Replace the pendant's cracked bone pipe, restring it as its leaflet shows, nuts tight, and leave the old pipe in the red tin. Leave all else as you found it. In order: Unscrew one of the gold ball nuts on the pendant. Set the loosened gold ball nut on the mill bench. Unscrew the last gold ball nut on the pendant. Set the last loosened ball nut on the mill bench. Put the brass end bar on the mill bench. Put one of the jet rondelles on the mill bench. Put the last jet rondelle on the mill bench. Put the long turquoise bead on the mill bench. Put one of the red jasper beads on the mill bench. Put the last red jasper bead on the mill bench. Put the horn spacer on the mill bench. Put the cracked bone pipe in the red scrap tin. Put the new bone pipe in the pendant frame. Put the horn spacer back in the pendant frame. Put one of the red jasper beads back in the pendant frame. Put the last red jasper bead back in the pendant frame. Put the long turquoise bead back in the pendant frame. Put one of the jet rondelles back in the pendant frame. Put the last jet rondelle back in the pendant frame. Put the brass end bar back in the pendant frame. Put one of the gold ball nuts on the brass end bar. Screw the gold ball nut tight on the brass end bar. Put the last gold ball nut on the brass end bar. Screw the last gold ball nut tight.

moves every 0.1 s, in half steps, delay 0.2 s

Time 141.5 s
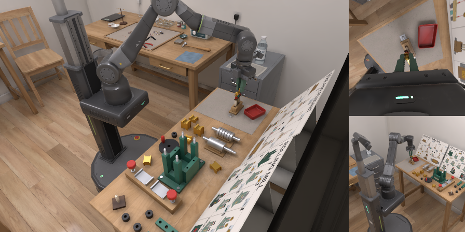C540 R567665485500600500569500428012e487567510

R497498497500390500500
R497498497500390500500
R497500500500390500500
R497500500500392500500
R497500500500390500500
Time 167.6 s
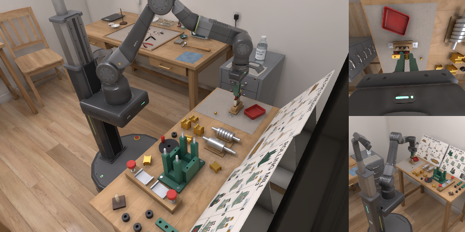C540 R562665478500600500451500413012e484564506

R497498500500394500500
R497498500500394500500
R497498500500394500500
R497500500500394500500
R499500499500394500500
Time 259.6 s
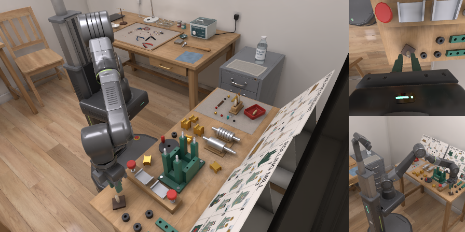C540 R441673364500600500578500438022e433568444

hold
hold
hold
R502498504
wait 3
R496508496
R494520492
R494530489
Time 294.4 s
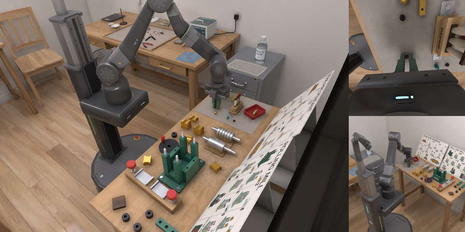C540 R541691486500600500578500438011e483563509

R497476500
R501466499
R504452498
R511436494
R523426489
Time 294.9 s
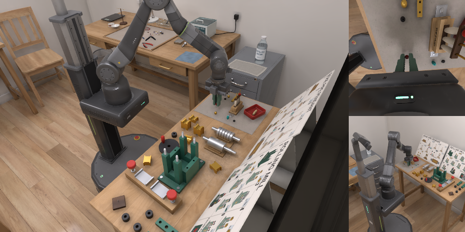C540 R541682486501600500578500438011e478559510

R539422484
R548428482
R554438478
R558452477
R551472479500498500500
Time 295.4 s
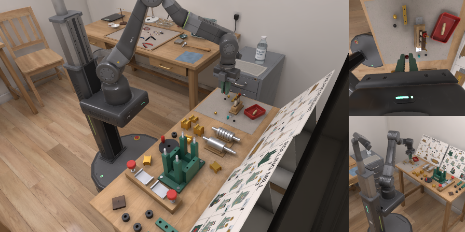C540 R552663481500600500578500438011e477558508

R539496484
R522508490
R508508497
R500504500
R497504500
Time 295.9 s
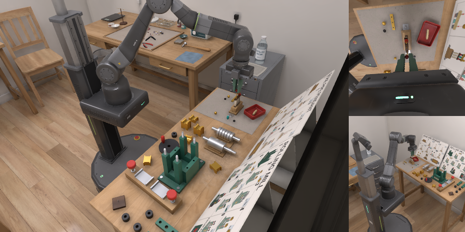C540 R562661478500600500579500438011e482563507

hold
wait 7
R497500500
R497504500
R497508500
R499510499
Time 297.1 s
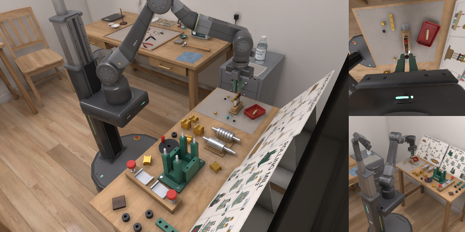C540 R562662478500600500579500438011e483564506

R499510499
R497508500
R497508500
R497508500
R497510500
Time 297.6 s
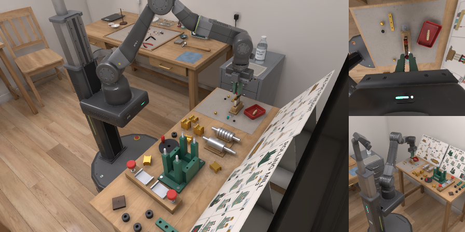C540 R562665478500600500579500438011e484565506

R497508500
R499508501
R500508500
R499508499
R499508499
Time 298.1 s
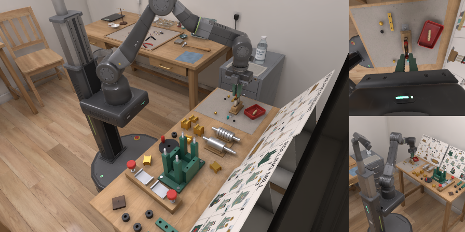C540 R562668478500600500579500438011e485565506

R497508500
R497508500
R497506500
hold
hold
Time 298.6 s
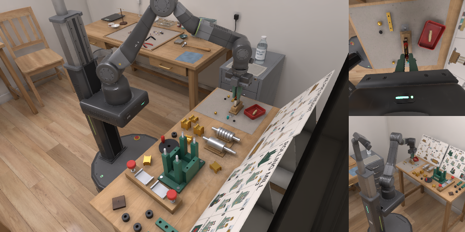C540 R562671478500600500579500438011e486567506

R497500500500502500511
hold
R499498499500500500500
hold
hold
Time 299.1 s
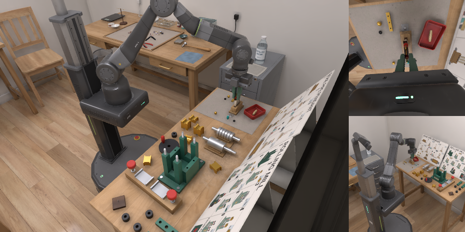C540 R562671478500600500578500438014e486567506

R497494500
R497488500
R497480500
R497472500
R499464501
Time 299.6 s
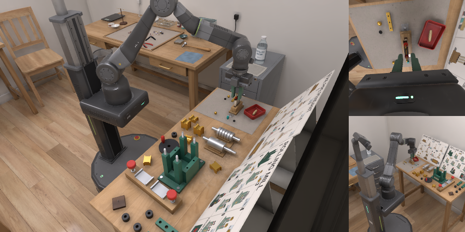C540 R562670478500600500578500438022e486566506

R497460497
R482472481
R468492464
R463524454
R463550454
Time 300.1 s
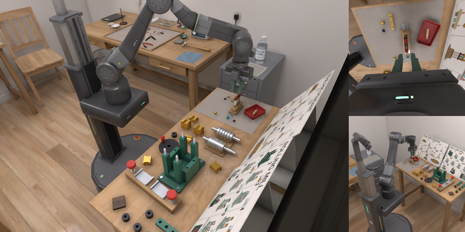C540 R560662475500600500578500438022e481562505

R467568462
R476568473
R486560485
R493548493
R496534499
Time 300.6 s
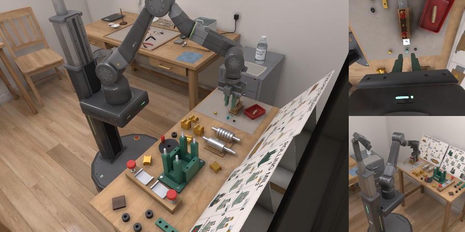C540 R552677465500600500578500438022e484566499

R497520500
R497510500
R497504500
hold
R500500500
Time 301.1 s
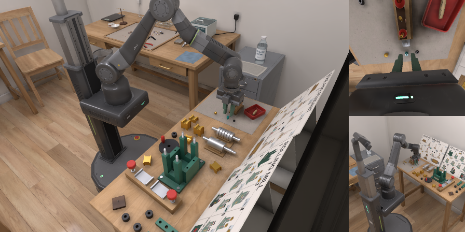C540 R551684465500600500578500438022e486568498

hold
hold
R497498500
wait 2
R497510500
R497522500
R497522500
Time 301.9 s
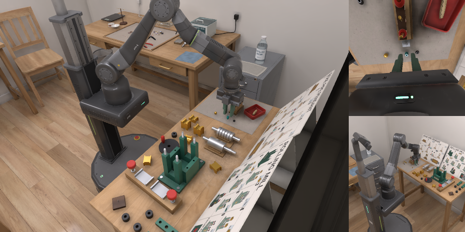C540 R551685465500600500578500438022e487569498

R499516501
R497510503
R497506500
hold
R499500499
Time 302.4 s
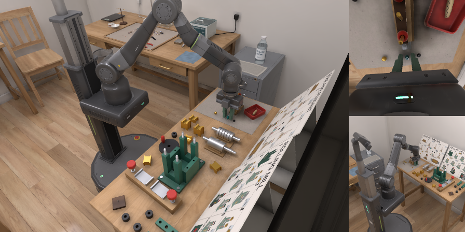C540 R551690465500600500578500438022e489571498

hold
hold
R499498501500500500478
hold
hold
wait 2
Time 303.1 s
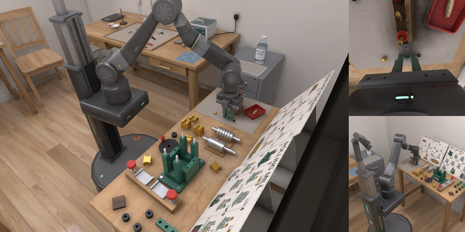C540 R551690465500600500578500438022e489571498

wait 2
R497494500
R497486500
R497478500
R499470499
R500458500
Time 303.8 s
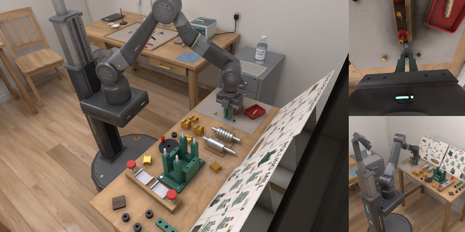C540 R551689465500600500578500438010e488570498

R502446504
R508432512
R514420520
R522420530
R529428539
